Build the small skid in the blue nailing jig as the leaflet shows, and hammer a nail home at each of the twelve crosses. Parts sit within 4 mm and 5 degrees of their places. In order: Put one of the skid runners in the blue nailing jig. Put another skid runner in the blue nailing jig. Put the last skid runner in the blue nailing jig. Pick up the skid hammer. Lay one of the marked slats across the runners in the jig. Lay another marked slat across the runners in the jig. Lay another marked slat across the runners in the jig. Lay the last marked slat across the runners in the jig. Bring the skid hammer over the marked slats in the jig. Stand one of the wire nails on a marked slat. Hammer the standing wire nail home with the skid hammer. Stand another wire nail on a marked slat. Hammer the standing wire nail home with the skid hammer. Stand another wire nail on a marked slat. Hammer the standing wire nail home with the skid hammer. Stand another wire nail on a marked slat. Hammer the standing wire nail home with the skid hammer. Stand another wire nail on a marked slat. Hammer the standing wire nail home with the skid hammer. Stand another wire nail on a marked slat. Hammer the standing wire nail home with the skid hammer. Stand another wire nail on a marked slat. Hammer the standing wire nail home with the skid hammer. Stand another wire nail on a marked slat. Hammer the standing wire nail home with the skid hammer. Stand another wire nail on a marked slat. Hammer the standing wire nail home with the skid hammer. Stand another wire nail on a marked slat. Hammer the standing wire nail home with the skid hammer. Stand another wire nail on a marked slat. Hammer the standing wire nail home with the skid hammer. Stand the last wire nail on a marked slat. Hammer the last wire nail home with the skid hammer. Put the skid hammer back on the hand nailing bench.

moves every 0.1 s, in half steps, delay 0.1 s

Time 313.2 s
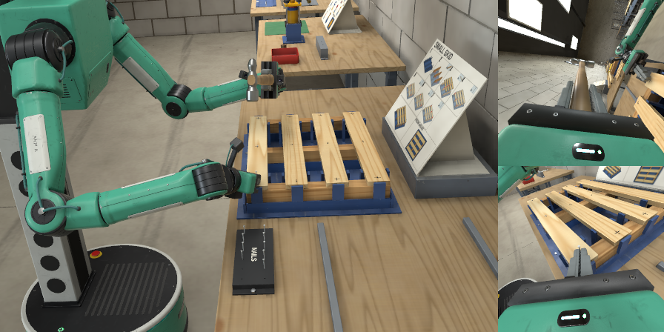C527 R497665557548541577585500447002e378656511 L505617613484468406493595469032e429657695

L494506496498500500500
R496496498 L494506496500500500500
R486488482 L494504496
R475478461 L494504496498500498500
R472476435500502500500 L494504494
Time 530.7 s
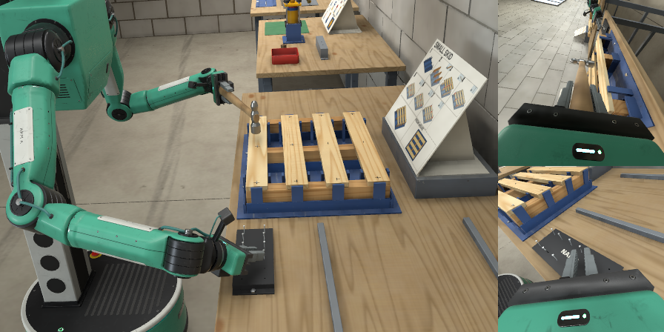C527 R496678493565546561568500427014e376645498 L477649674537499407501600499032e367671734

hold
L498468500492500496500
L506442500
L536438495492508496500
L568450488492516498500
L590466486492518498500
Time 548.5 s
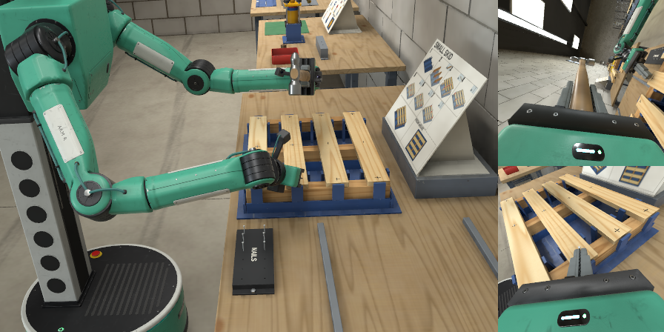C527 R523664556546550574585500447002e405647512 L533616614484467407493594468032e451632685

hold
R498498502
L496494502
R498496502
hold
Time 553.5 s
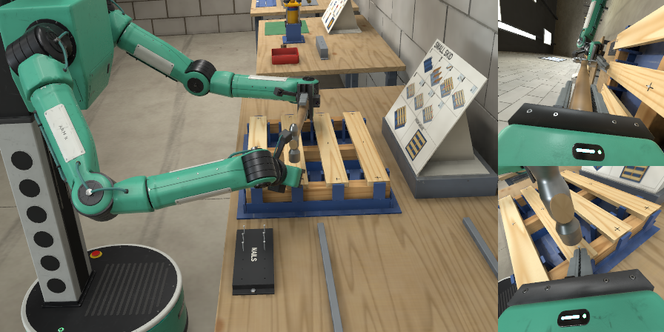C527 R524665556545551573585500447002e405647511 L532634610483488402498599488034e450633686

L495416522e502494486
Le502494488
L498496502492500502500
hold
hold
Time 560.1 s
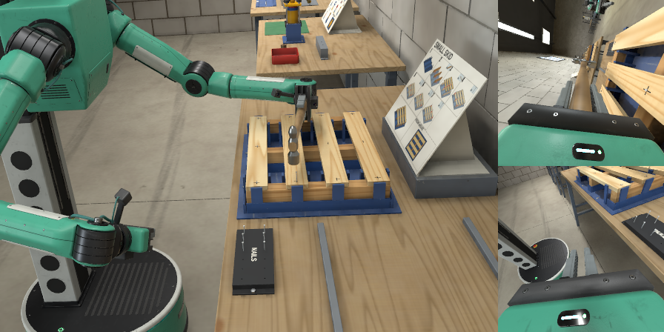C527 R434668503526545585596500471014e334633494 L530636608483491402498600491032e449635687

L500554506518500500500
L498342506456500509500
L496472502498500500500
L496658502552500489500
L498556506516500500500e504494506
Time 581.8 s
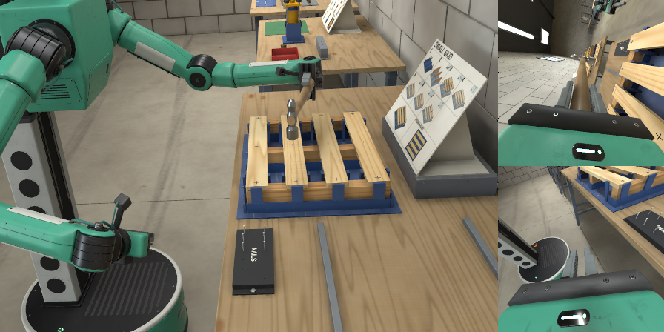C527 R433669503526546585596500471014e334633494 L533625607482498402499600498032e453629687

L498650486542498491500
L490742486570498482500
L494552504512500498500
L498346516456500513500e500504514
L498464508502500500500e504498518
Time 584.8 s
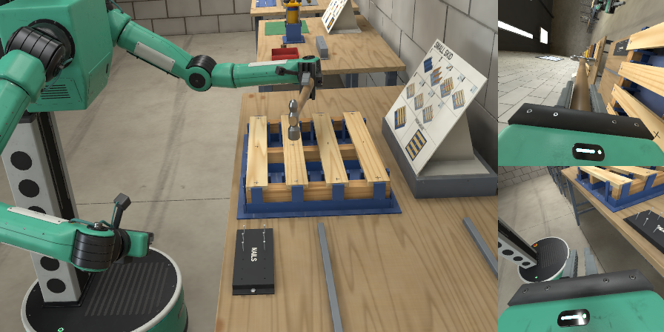C527 R433669503526546585596500471014e334633494 L533625608483499401499600499032e453630687

L498492502494500504500
L496578494520500497500
L490728484566500486500e504490494
L490670494548500491500
L498404512466500507500
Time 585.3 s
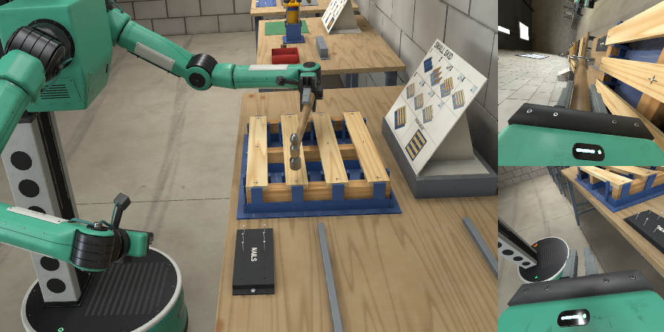C527 R433669503526546585596500471014e334633494 L533648606484523404503597523034e453629687

L500372512468500509500
L492590500536500491500
L490636498542500491500
L500404510470500507500e502498506
L502372514466500509500
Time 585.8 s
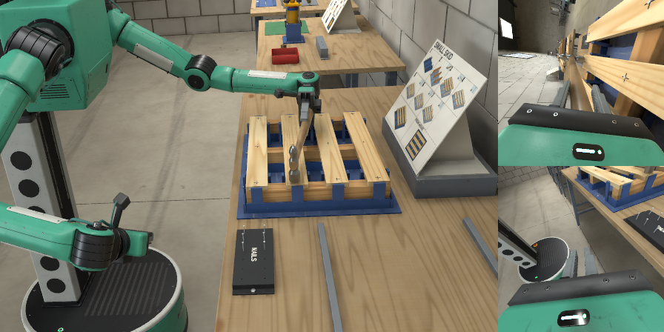C527 R433669503526546585596500471014e334633494 L532653606483525405504597524043e452630686

L492590502534500491500
L488636498542500491500
L498404510470500507500
L504290518442500514500
L500360518464502507500
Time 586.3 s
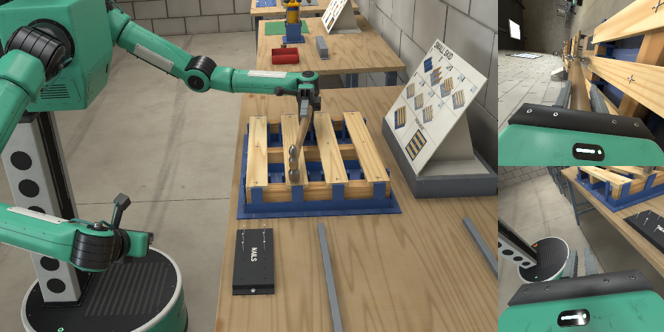C527 R433669503526546585596500471014e334633494 L532642607484513402501599513035e452631687

L496456508
Le506492504
hold
hold
L496492504492500500500
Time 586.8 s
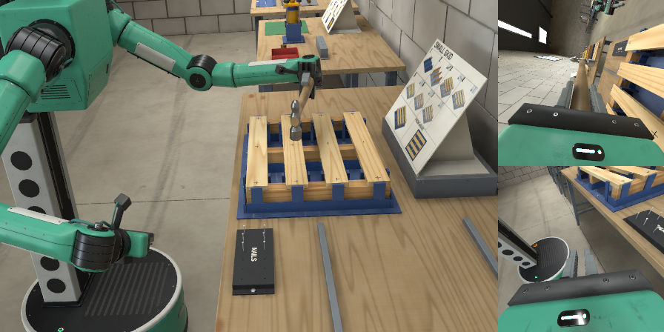C527 R433669503526546585596500471014e334633494 L533626609483500402498600500032e453630688

hold
L496494502492500502500
L494494502
L488494504492500498500
L486578496518500492500
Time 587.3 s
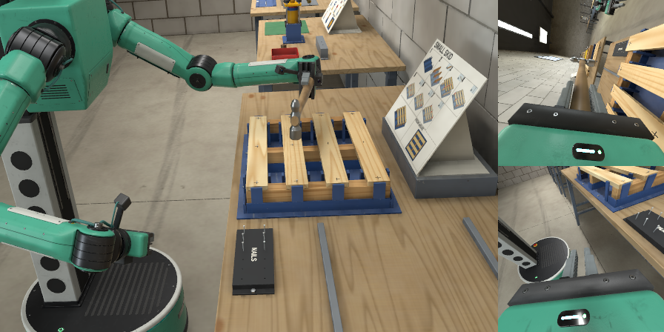C527 R433669503526546585596500471014e334633494 L533625609483499402498600499032e452630688

L488726486564500484500
L492670492546500491500
L498402508466500507500
L500372512466498509500
L494590500536500493500e506490508
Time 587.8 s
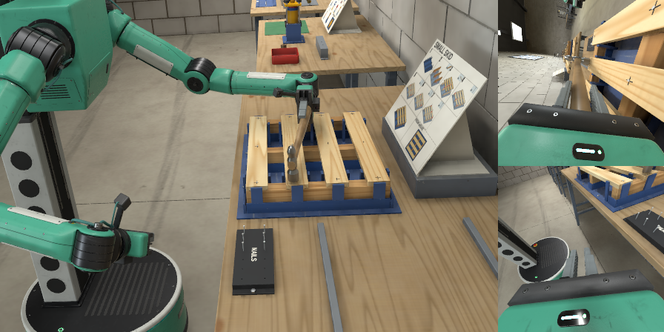C527 R433669503526546585596500471014e334633494 L531643607483512402502599512036e451633687

L492636496544500493500e504490506
L502400512470500507500
L500374514466500507500
L494592500536500491500
L490638496542500493500
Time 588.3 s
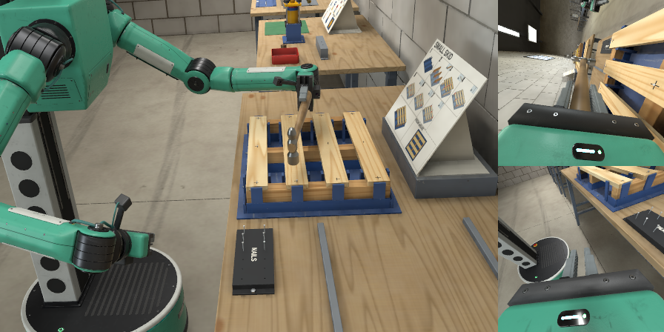C527 R433669503526546585596500471014e334633494 L531636608483508402502600508032e451632689

L498404510470500507500
L504290518442500512500e502496506
L500356518462500505500e506492506
L496456508e504494498
L498496504e502496496
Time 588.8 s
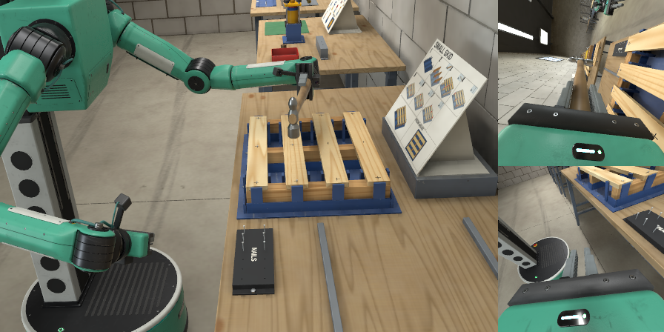C527 R433669503526546585596500471014e334633494 L531625609483497402500600497032e451633689

Le504494494
hold
hold
L492648488540500493500
L490756484574500486500
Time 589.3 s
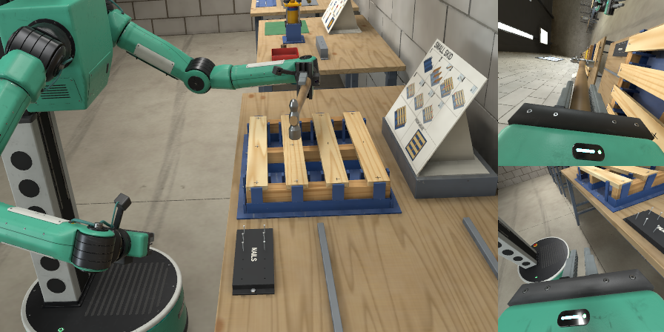C527 R433669503526546585596500471014e334633494 L531625609483499401500600499032e451633689

L494570500518500498500
L498346516458500509500
L496468508502500500500e504496514
L492658492556500488500e510486502
L496554504516500500500
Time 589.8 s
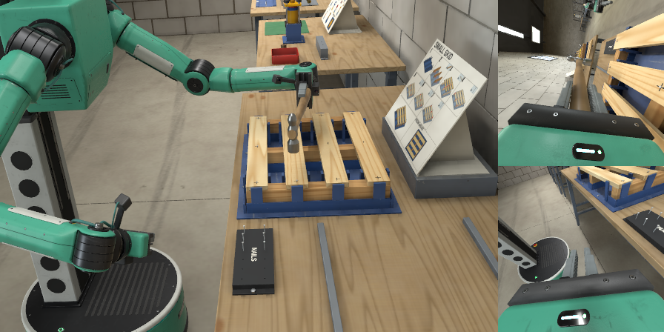C527 R433669503526546585596500471014e334633494 L530638607483511402503599510032e451633689

L502344514456500509500
L500470506500500500500
L492656492554500489500
L494556502516500500500
L500318516450500509500e504498504
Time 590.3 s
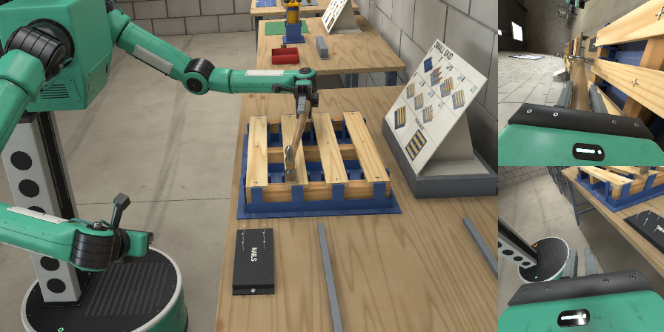C527 R433669503526546585596500471014e334633494 L530652607484524404505597524041e450633688

L501312520454500507500
L496408512
L496492506494500502500
L500496502
L500496502
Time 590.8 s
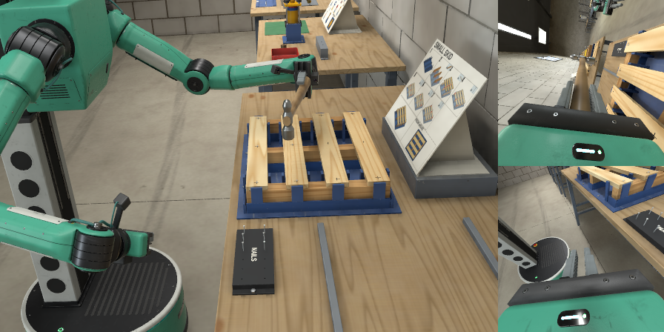C527 R433669503526546585596500471014e334633494 L530625609483500401500600500032e450633689

L510494498492502502500
L522520493498502502500
L510650484540498493500
L492742484572496484500
L492554502512500498500
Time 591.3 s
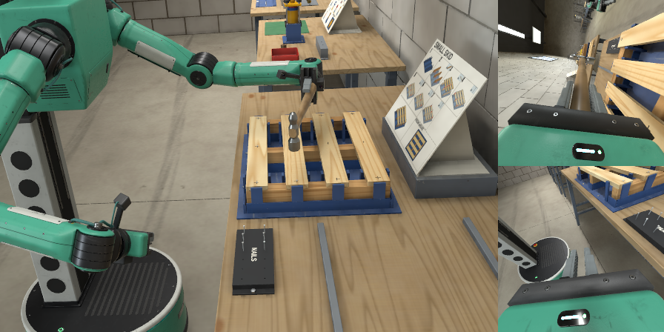C527 R433669503526546585596500471014e334633494 L534638607483513402502599513032e454628687

L500350514458502511500e504492510
L498468506504500500500
L486658494558500486500
L490554502516500498500
L502318514446500511500
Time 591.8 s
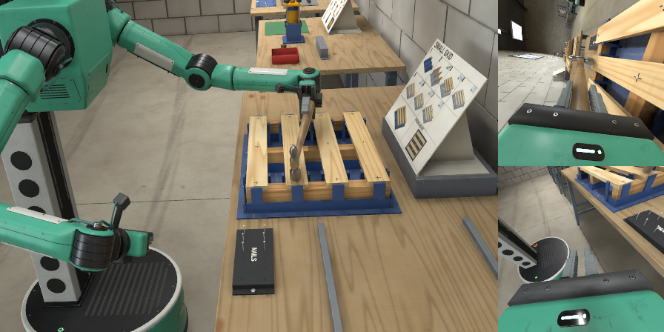C527 R433669503526546585596500471014e334633494 L532652606484525404505597524042e453629687

L505314520450500511500
L498410514
hold
L498494502496500500500
L494494504
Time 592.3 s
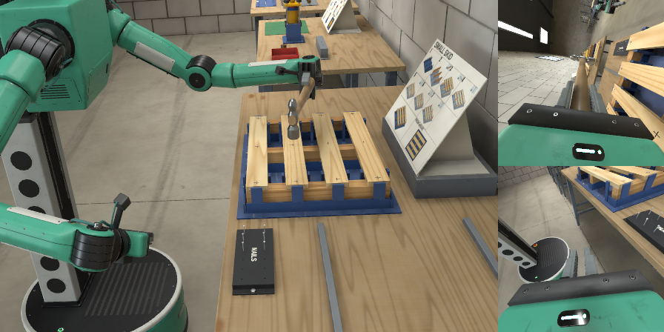C527 R433669503526546585596500471014e334633494 L533625609483499401499600499032e453630687

L481500521494496500500e483532522
L465506543494490502500e459566543
L450512565494486502500
L438512576492484500500
L432516578492482500500
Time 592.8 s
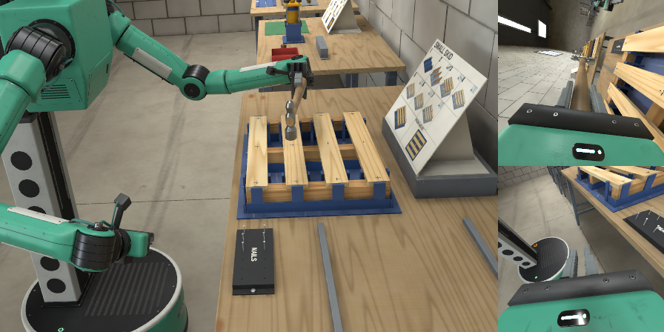C527 R433669503526546585596500471014e334633494 L527628616491500400499600500032e444643696

L432516578494482500500
L432516580494482500500
L432518580494482500500
L434518578494482500500
L434518578494482500500
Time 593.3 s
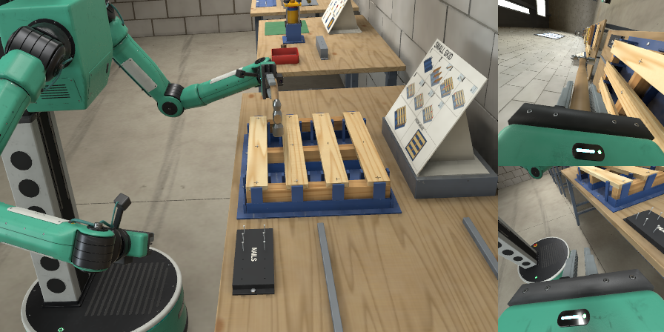C527 R433669503526546585596500471014e334633494 L509634637510500400499600500032e418663714

L434518578494482498500
L434518580494482498500
L434518580494482498500
L434520580494482498500
L436522578494482498500
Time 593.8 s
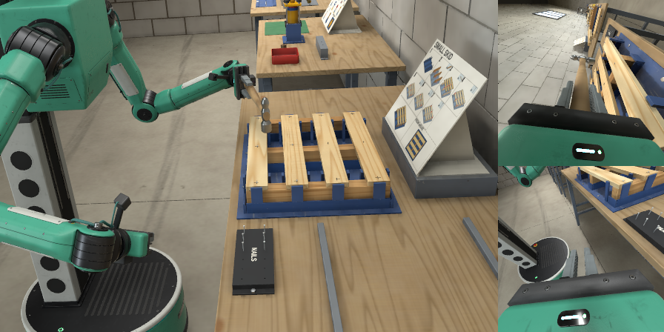C527 R433669503526546585596500471014e334633494 L492640658528500404499600500032e390671727

L438524574496484498500
L452536559496488498500
L467548541494490498500
L485550520
L496542508494498500500
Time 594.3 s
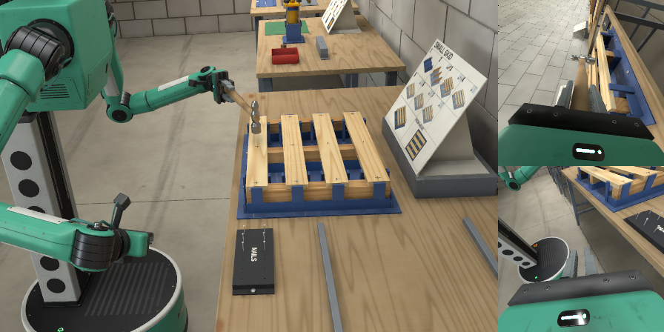C527 R433669503526546585596500471014e334633494 L478649675542501409499600500032e365672731

L502526504490500508500
L506508504486500516500
L510500506487502526500
L512498506487502530500
L512498508485500530500
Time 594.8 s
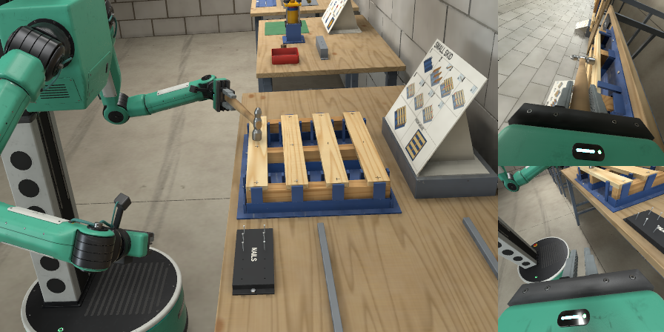C527 R433669503526546585596500471014e334633494 L479656677542500409486599493032e365672731

L512500508485500530500
L514500508485500532500
L514502508485500534500e518496510
L512504508485500534500e516496508
L512506508485500534500e516496510
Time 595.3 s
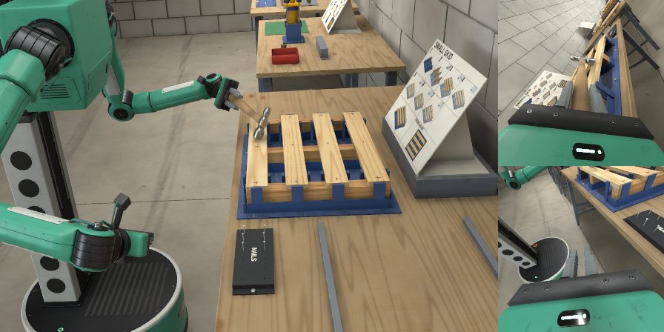C527 R433669503526546585596500471014e334633494 L483656678542501409457588481032e369671734

L512506508487500534500e518494512
L512508508487500534500e518494512
L512510508487500534500e516494512
L510510506489500534500e516494512
L510510506489500534500
